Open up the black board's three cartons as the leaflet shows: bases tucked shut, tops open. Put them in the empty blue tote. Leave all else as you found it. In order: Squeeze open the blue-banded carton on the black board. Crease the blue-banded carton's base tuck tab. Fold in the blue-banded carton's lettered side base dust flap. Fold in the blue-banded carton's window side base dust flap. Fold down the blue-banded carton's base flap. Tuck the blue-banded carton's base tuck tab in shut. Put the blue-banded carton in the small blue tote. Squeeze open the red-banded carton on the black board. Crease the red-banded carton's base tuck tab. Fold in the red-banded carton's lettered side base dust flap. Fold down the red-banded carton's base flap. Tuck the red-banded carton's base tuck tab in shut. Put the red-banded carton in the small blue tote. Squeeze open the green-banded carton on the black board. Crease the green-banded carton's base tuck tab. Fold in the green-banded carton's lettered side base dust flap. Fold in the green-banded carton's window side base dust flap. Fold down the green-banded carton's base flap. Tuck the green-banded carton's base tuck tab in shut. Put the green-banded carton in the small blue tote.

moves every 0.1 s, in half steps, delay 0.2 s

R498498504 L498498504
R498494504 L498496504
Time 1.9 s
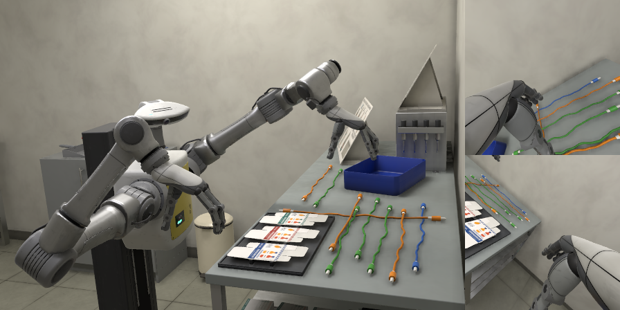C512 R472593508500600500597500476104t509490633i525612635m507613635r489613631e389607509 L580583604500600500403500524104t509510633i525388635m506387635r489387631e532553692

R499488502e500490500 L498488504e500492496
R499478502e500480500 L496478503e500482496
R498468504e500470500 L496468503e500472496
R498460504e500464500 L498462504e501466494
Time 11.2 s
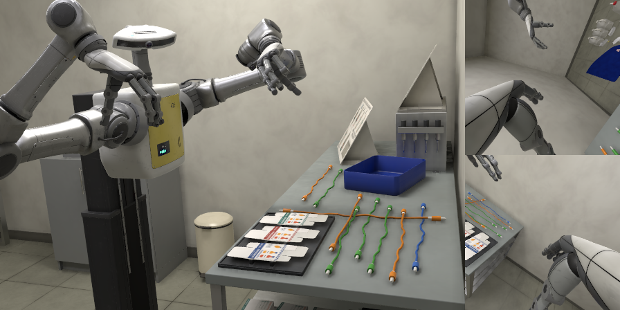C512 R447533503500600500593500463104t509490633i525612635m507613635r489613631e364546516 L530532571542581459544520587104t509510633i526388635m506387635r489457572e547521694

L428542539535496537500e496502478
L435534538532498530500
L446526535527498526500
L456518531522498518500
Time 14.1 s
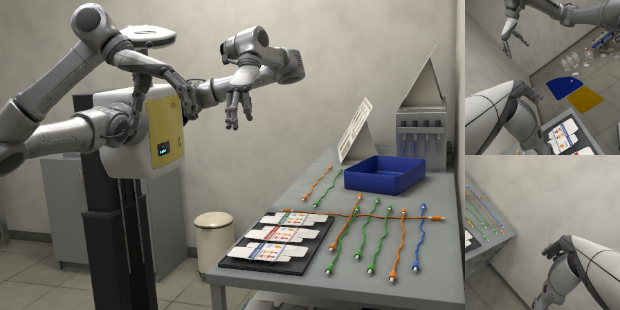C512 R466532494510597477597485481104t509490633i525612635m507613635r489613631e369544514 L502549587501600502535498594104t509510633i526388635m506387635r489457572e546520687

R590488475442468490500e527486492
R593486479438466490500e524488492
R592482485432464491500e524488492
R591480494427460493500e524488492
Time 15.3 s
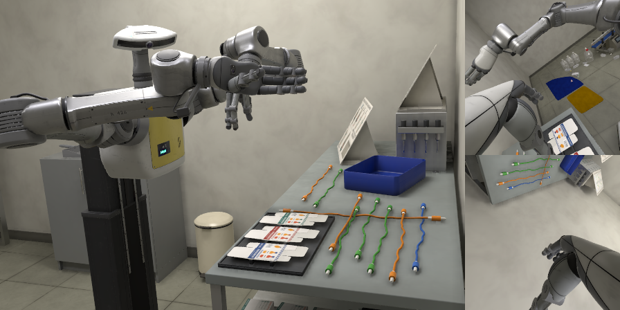C512 R524516492574489434566527570104t509490633i525612635m507613635r489613631e385531510 L502549587501600502535498594104t509510633i526388635m506387635r489457572e546520687

R530450568422448472500e551526484
R526472575422450477500
R521494581424450481500
R516514581427450489500
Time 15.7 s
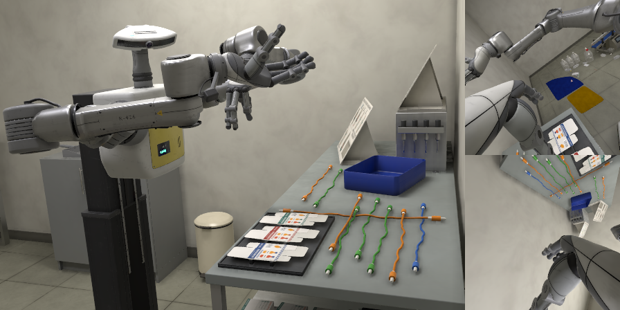C512 R533503507583447485548557566104t509490633i525612635m506613635r489613631e392534508 L502549587501600502535498594104t509510633i526388635m506387635r489457572e546520687

R512532576430452495500
R508546567435454500500e565492496
R502556557441456505500
R498558546445460510500
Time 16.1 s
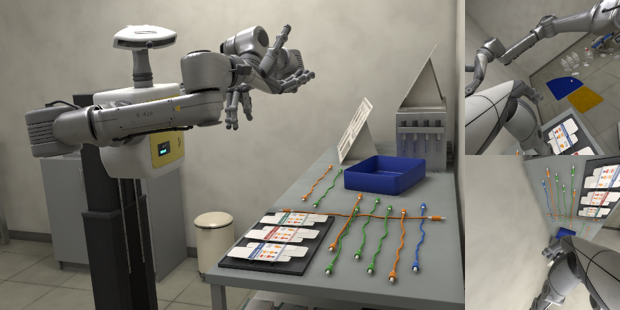C512 R536508525574448543534584543104t509490633i525612635m506613635r489613631e404536506 L502549587501600502535498594104t509510633i526388635m506387635r489457572e546520687

R495558536449464511500e555488502
R491552525455468512500e550482504
R489544517464472513500e543484504
R488536510468478513500e536484505
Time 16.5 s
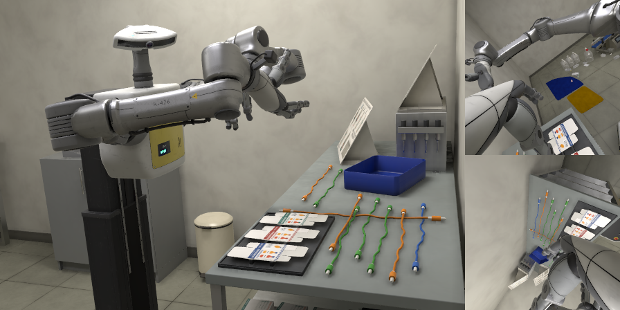C512 R534523535558477578519597514104t509490633i525612635m506613635r489613631e415533506 L502549587501600502535498594104t509510633i526388635m506387635r489457572e546520687

R490528506474482511500e531486505
R490522506482486509500e528492503
R492514503487490507500e519494503
R495506502
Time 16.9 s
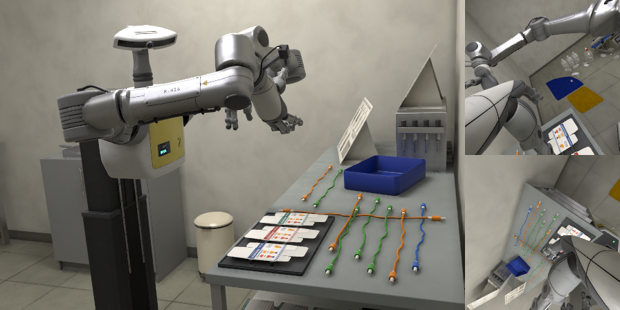C512 R532531537546499589510599496104t509490633i525612635m506613635r489613631e421529507 L502549587501600502535498594104t509510633i526388635m506387635r489457572e546520687

R496500503496498503500
hold
hold
hold
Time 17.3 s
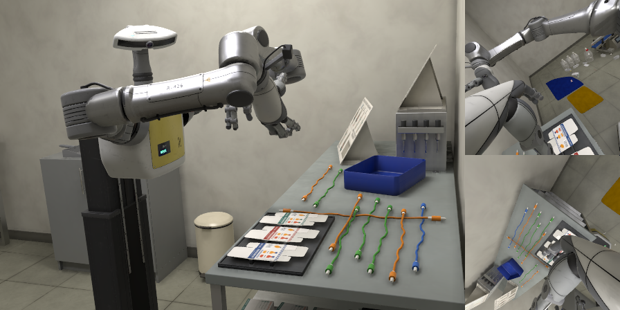C512 R531533536542504590508599492104t509490633i525612635m506613635r489613631e423528507 L502549587501600502535498594104t509510633i526388635m506387635r489457572e546520687

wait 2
R496496507
hold
R497496505
hold
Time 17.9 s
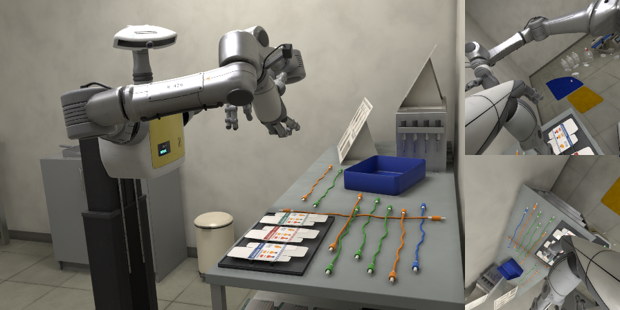C512 R531533537542504591508599492104t509490633i525612635m506613635r489613631e423528507 L502549587501600502535498594104t509510633i526388635m506387635r489457572e546520687

hold
Rt500501500i500499500m500499500r500499500 L500508500
Rt501504501i500496501m500495500r500495500 L502520496
Rt501507500i500493500m500492500r500492500 L505536491
R500498504501500498500t501509500i500491500m500490500r500490500 L509554487
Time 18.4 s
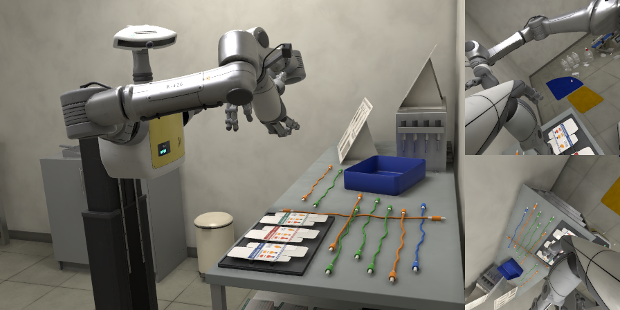C512 R531533537542504590508599492104t509491633i525611635m506612635r489612631e423528507 L502550586501600502535498594104t509510633i526388635m506387635r489457572e546520687

Rt502510500i500490500m500490500r500490500 L513572480
Rt502510500i500490500m500490500r500490500 L516586474
Rt502510500i500489500m500489500r500490500 L517596473
Rt502511500i500489500m500489500r500489500 L515600472
